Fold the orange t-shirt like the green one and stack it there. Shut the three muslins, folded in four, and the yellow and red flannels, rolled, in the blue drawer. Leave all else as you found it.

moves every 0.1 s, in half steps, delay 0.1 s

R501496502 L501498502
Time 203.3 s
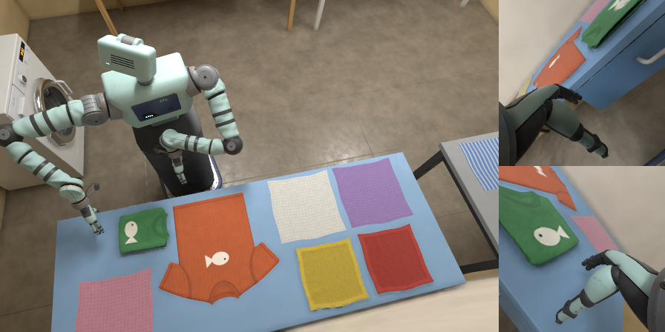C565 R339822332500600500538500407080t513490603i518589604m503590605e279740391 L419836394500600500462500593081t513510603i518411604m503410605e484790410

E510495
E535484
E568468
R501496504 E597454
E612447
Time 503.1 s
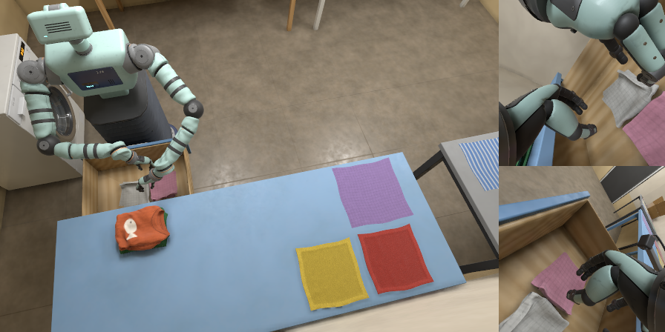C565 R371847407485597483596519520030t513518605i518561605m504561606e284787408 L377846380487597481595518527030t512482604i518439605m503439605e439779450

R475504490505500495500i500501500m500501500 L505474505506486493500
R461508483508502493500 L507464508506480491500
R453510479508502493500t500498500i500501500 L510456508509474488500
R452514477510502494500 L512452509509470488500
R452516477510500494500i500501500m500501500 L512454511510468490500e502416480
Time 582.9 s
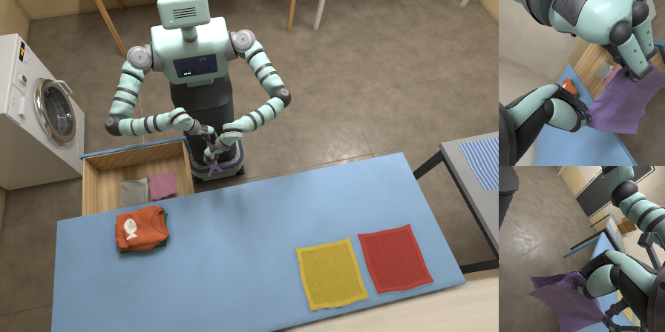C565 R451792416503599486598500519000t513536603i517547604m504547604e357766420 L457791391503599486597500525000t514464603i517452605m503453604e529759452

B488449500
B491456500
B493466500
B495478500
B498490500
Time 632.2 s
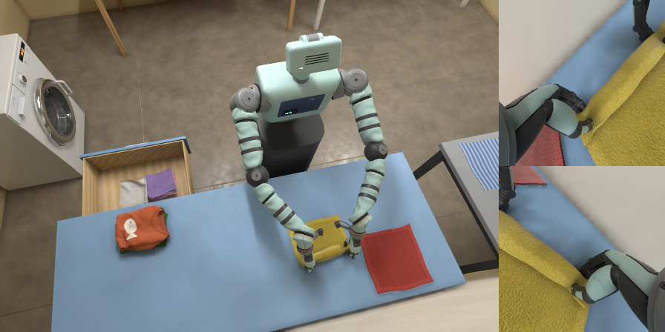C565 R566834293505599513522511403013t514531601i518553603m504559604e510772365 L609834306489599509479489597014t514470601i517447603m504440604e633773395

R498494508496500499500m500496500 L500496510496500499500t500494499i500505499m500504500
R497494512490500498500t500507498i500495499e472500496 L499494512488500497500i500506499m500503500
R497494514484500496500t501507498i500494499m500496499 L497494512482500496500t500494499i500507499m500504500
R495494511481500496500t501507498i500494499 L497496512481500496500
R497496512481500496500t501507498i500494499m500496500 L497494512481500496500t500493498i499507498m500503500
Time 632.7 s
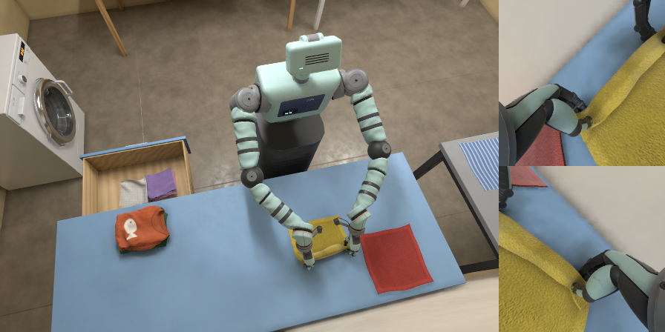C565 R565833294507600504522503403008t513532602i518552604m504555604e501773365 L609833308491600500479498598009t514468602i518448604m504445604e640776398

R497496512479500495500t501508497i500493498 L497496512481500496500t500492497i499508497m500504499
R498496510479500495500 L498496508481500496500t500492497
R498496508482500496500t501509497i499493498m500496499 L498496508482500496500
Li500508498
R499496504i499492498
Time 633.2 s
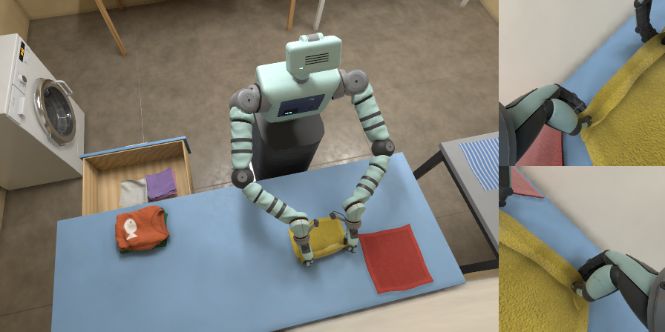C565 R565833296511599487522485404006t514533602i518551604m504553604e495776366 L608833309496598483479515597006t514467602i517449604m504447604e644779402

Rt501509497
Rm500496499 Lt500492498
Rt501510497i500492497 Lt500491497
Ri500491497 Li500508497m500503499
hold
Rt501511496m500496499 Li500509497
R500498502 L500498502
R500498500 L500498500
Ri500490497 Lt500491497
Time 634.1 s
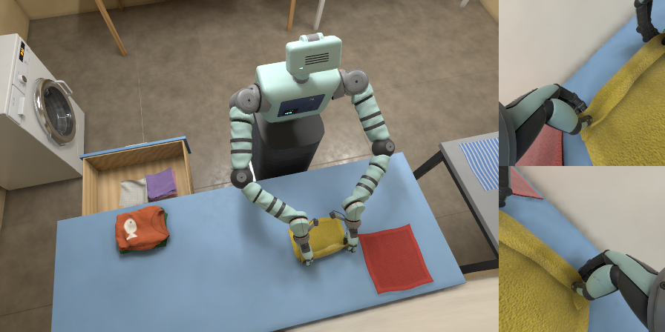C565 R565833296511599487522485404005t513533603i517551605m503552605e495776366 L608833309495598483479515597005t515467602i518450604m504448604e644779402

hold
L500498502
Rt501512496m500496499 Li499509497
R499494504495500497500 L500494502494500501500m500503499
R499488504489500495500m500495498 L501488504488500499500
R499482506481500496500i499490496 L501482506481500496500t500490496e512506509
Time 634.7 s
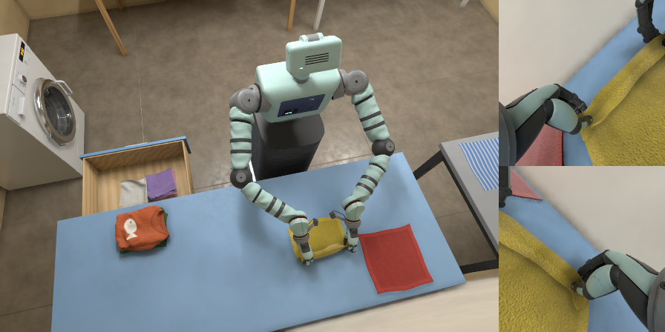C565 R565832296513598483522480404005t514533603i518550605m503551605e493777366 L609832309496598479479520596005t515467603i518450605m504448604e645780403

R496476509473500494500t501512495i499489496 L498478508473498494500
R495472511469500491500 L498474508468498495500m500503499
R495476511467500490500e476524513 L498474508466500494500
R498480510467500492500 L498480510467500492500
R498484510467500492500 L500484510467500492500
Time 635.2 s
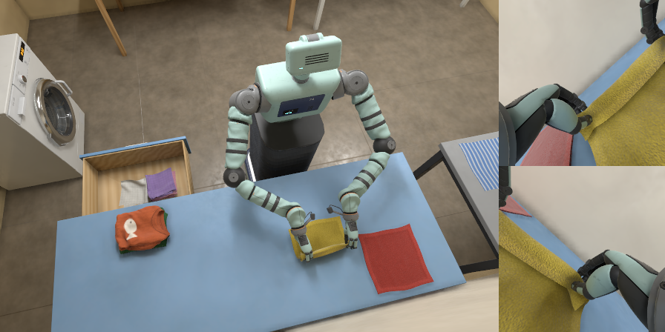C565 R564826297519588457519453414004t514534603i518550605m503551605e486783370 L608826310501588452480547586004t515466602i518450605m503448604e649786409

R497488512465500492500 L500488510465500492500
R497492514465500492500m501495498 L497492512465500492500e495530521
R497492512469500493500 L497494512471500493500
R498496510477500495500 L497496512477500495500
R498498508484500496500 L498496508484500496500
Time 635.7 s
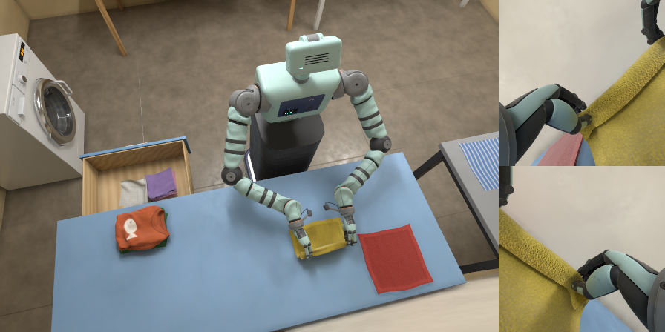C565 R564824299524571434515430430004t514534603i518551605m504551605e484792376 L608824311506571430484570569004t515465602i518449605m503448604e649794415

hold
hold
L500498502
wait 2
R500500500 L500500498498500500500
R499502494 L501502494
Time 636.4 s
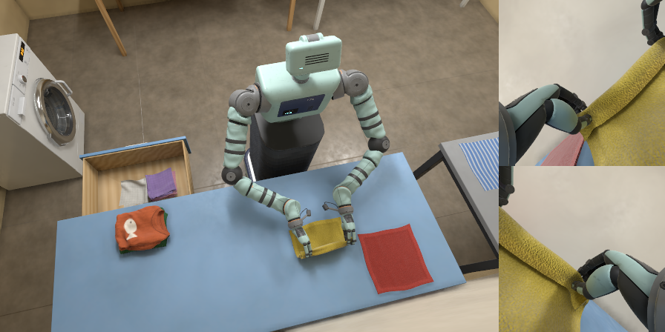C565 R564824299525569432515428433004t514534603i518551605m504551605e484793376 L608824311507569428485572567004t515465602i518449605m503448604e648795415

R500506490498500502500 L502504490
R503508488 L503508488498500500500
R503510488498502500500 L503512488
R502512490498502500500 L505512489497500497500
R499514494496500499500e517498498 L501512494
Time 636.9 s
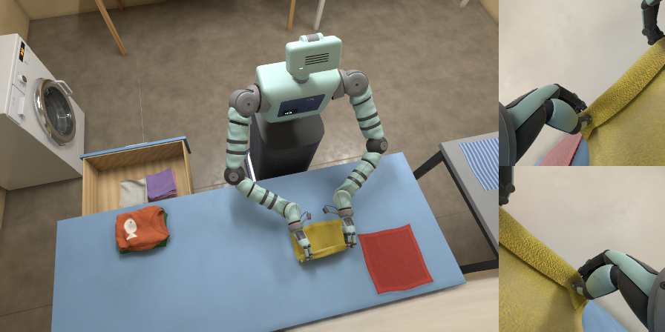C565 R565827296524568431515427433004t514534603i518551605m504551605e488794376 L609827308507568427485573566004t515465602i518449605m503448604e645795413

R498514498e513500499 L500514500498500500500
R498510508498500500500 L500512508
R496506518 L496506518498500500500
R495502521 L495502521
R495502523 L495502521
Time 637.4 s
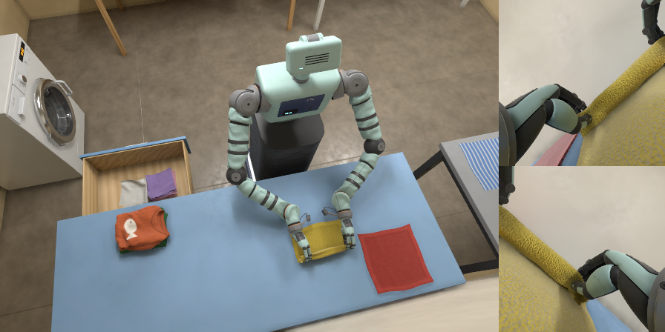C565 R564831297525567430515426435004t514534603i518551605m504551605e488795377 L608831309508566426486575565004t515465602i518449605m503448604e644797415

R495500523 L495500521
R496500519 L497500522
R496500516 L498500518
R497498514 L497498512
L498496508
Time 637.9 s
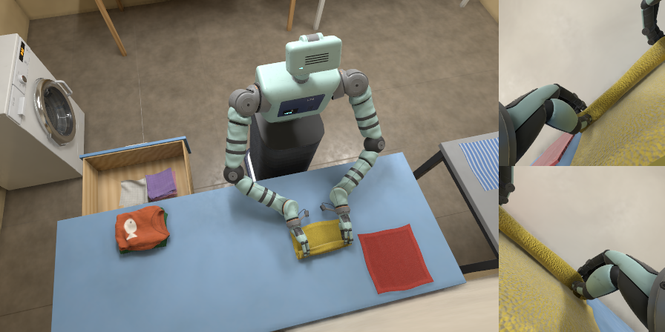C565 R563832302525567430515426435004t514534603i518551605m504551605e485797380 L608832314508566426486575565004t515465602i518449605m503448604e646799418

hold
hold
R499498504512500503500i499489496 L499498504512498503500e504488491
R497498503523500505500t500506498i499492497m500496499 L499498504525498506500t499497499i499507498m500502500
R497496503529500507500t499496501i499500499m500502500e495472478 L499496506531500507500t498506501i500500499m500498500
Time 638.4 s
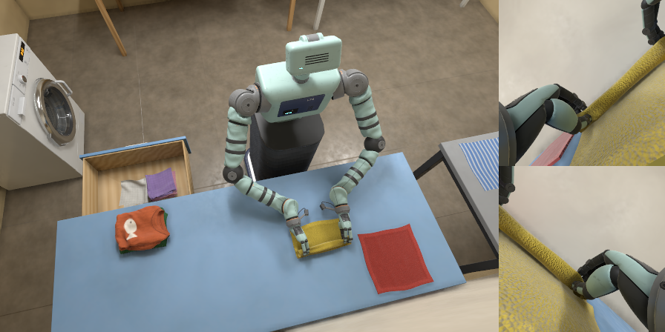C565 R563832303524571434516430430004t514534603i518551605m504551605e484795379 L607832315507571430484570569004t515465602i518449605m503448604e647797417

R499496506533500508500t499492501i499502500 L501498506533500508500t498510502i500496500m500497501
R499498506537500508500t499487501i500508500m500507500 L499498506535500508500t498514502i500492500m500494500
R499498506537500508500t499492501i500504500m500502500 L499496506537500508500t499510502i500495501m500497501
R499496506537500508500t499489501i500508500m500507500 L499494504537500508500t499511501i500491500m500495500
R501494506537500508500t499492501i500504500m500504500e510458474 L497494503537500508500i500497500m500498500e503460470
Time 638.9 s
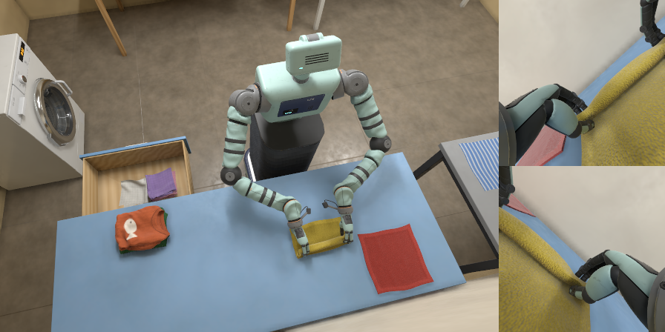C565 R562832304517590460520457412019t513525604i518556605m504556605e483787373 L607832317501590456480543588020t513476604i518443605m503443605e650790413

R499492504535500508500t500488500i500506500m500509500 L499494504535500508500t500512500i500496500m500495500
R500490502536500506500t500489500i500503500m500504500 L501492504535500508500t500511500
R500488500537500508500t500491499m500502500 L500490502537500508500
R500488498537500508500t500499500m500499500 L500488498537500508500t500503500
R500488498535500508500t500504500 L501488496535500508500t500496500
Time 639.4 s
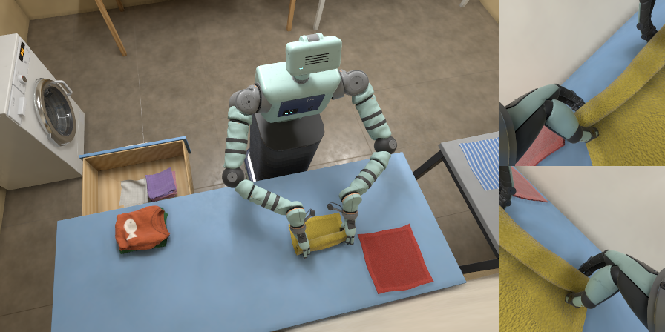C565 R562831305510599493522491403039t512511604i518562605m504563605e488777367 L607832318494599489478509597038t512489604i518438605m503438605e648780405

R502488498533500508500t501508500i500497500 L498488498533500508500t501493500i500503500m500502500
R502490500522500503500t501513498i500493498m500497499 L498492500521500507500t501487499i500507499m500504499
Rt501517497i500489498m500494499 L500494502t501483497i499511497m500506498
Rt500511498i500492499m500495499 Lt501488498i499508498m500505499
Rt500503500i500497500 Lt500495500
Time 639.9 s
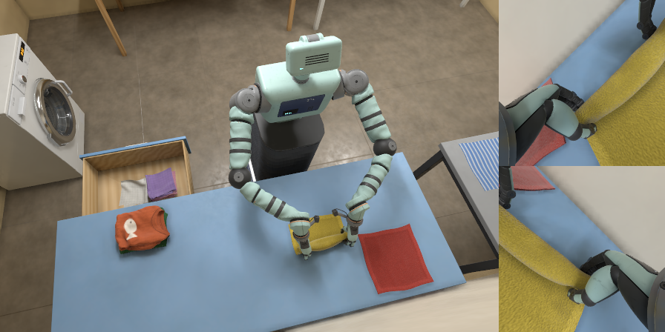C565 R562830305506599512522511403018t513526603i518554604m504559604e493773365 L607830318489599509478489597018t513475603i517446604m503442604e645777401

Rm500498500 Lt500502501i500500501
Rt500497501 Lm500502500
Rt500496501i500501501 Lt499503501m500502501
Lt499503501
Rm500500501
Lt500501500m500501500
Li501500501
Rt500501500i500499500m500499500 Lt500498500i500501501m500501500
Rt500506499i500496499m500497499 Lt500494498i500504499m500503499
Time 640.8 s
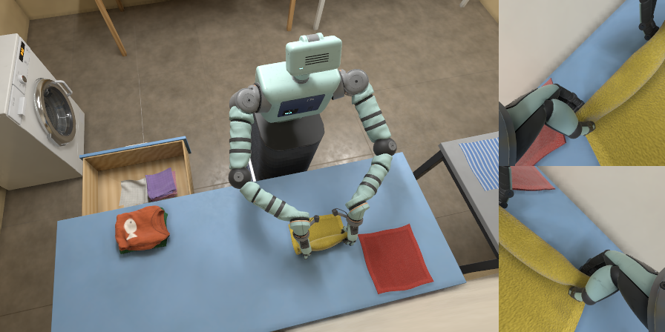C565 R562830305506599512522511403018t513524604i518554605m504556605e493773365 L607830318489599508478489597017t513476604i518447605m503446605e645777401

Rt501511497i500492497m500495498 Lt501488497i500509498m500505499
Rt501514496i500491497m500494498 Lt501486496i500510497m500506498
hold
Lt501491497i499506498m500503499
Ri499494499m500498500 Lt501491497i499507497m500503499
Rt500508498m500498500
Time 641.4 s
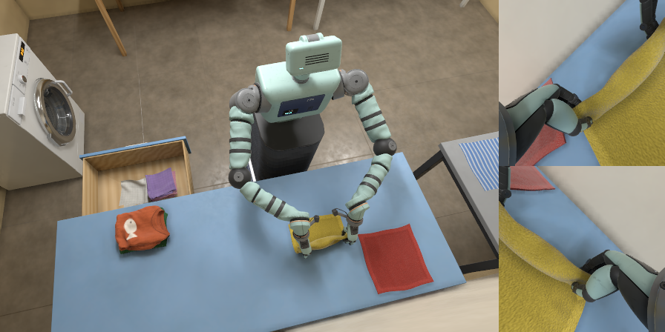C565 R562830305506599512522510403004t514532602i518548604m504550604e493773365 L607830318489599508478489597003t513468602i517453604m503452603e645777401

Ri499493498m500497500 Lt501490497
Rt501510497i500493498 Li500508498m501503500
Ri500492497m500496499
Rt501510496i500491497 Li500509497
Rt500511496 Lt501489496i499510497m500504499
Lt501488496
R500494502492500498500m500497499 L499494504492500498500
R499492504484500498500i499491497 L499492504485500494500t501487495i500510496m500504498
R499490506476500497500m500496499 L501490504477500493500e518504512
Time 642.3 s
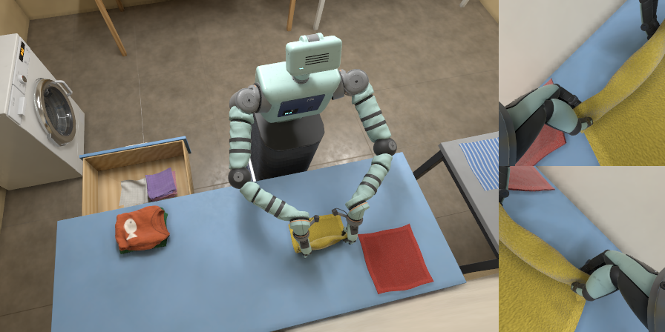C565 R562830305507599508522506403003t514532603i518548605m503549604e491774365 L607830318490599504478493597002t513469603i517453605m504454604e646778402

R499486504471500493500e476508505 L501486506471500493500i500511496
R501486506467500492500e475512509 L499486506467500492500
R501486506467500492500t500512496 L499488504467500492500
R499488504467500492500i499490496 L499488504467502492500t501487495
R498488502467500492500 L499488504467502492500
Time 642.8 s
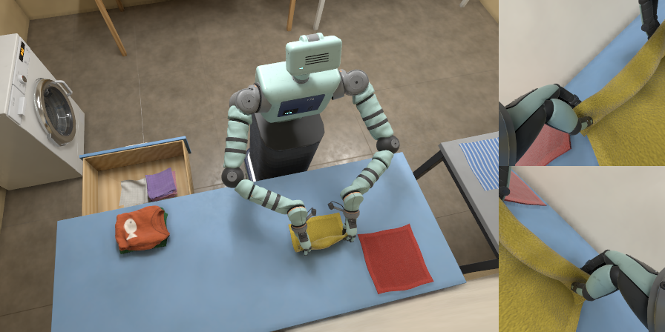C565 R563827305513597480521477405003t514533603i518548605m503548605e484778368 L607827317497597476478523595002t514468603i518453606m504454604e652782408

R499488504467500492500m500496498 L499488504467500492500m500504498
R499490504467500492500i500489496 L499488504467500492500
R499492504467500492500 L499490504467500492500
R500494502467500492500e496528518 L499494504467500492500e496528518
R500496502467500492500m501495498 L500496502467500492500
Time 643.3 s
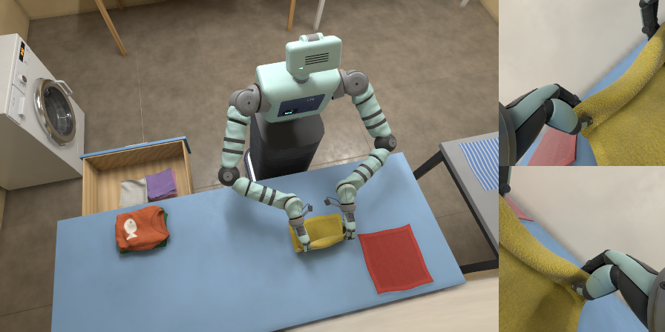C565 R563824304519585451519448417003t514533603i518549605m503548605e481787373 L607824317503585448481552583001t514468603i518453606m503454604e652790414

R500496500467500492500 L500498500467500492500
R500498500473500494500t500511496 L500498500473500494500
R500498500481500496500 L500498500481500496500
R500498502488500497500 L500498500488500497500
R500498502t500511496
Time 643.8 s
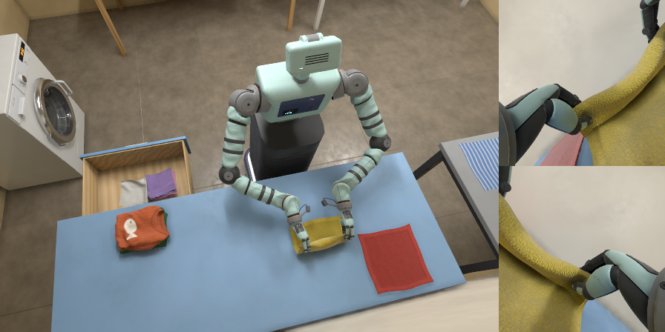C565 R563824303524570433515429431002t514534603i518549606m504548605e481793377 L607824316507570429485571569001t514467603i518453606m503454604e650796418

hold
hold
R500498498 L500500500
R499502494498498500500 L503504497498500502500
R498508489496498499500 L506508491496500501500
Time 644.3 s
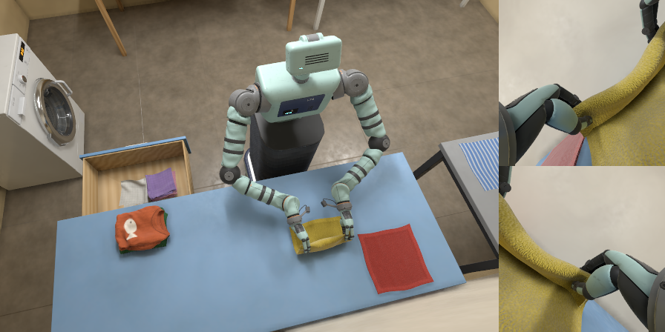C565 R563824303524569432515428433002t514534603i518549606m504549605e482793377 L607825315507569428485572567001t514467603i518453606m503454604e649796418

R499514487496500499500 L507512489
R500516490 L505514489496500499500
R500516492498500500500 L504516493
R499518496 L503518497498500500500e489500493
R498518502498500500500 L502518502e493500494
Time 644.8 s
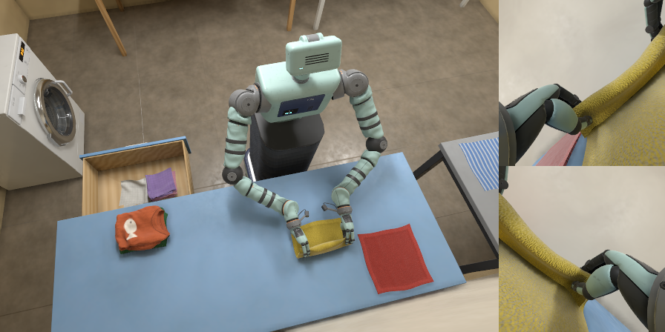C565 R563830299525567430515426434002t514534603i518549606m504549605e485794377 L609830312507567426485574565001t514467603i518453606m503454604e647797416

R496512507 L500512508
R498506510 L498506510
L499502506
hold
R500498502
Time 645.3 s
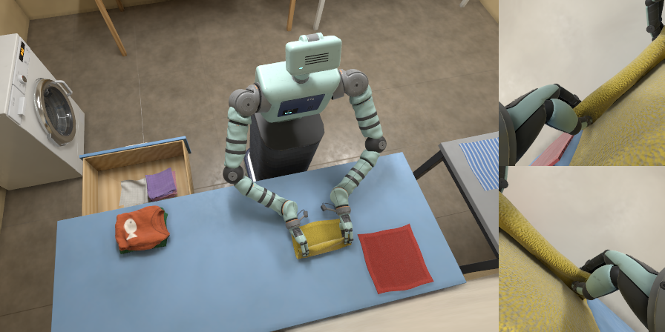C565 R562832301525567430515426435002t514534603i518549606m504549605e485796378 L608832314508567426485574565001t514467603i518453606m503454604e646798417

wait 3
R500496500
R500494500t499505498i499493497m500498498e504492493
R500494500t499496501i499501499m500503500
R500494498t498490502i499506500m500507500
Rt498489502i500506500
